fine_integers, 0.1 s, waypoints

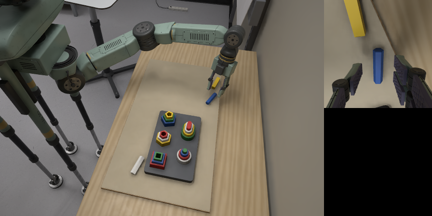R 837 111 65, -10 -19 -98, 88 -48 0, 47. Base. Camera 724 -617 820, -10 61 -79, 98 17 0
83690,11121,6521,25939,15476,-2803,4680,0,0,0

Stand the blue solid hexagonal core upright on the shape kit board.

83666,11125,6583,25982,15446,-2730,4680,55,-46,-1
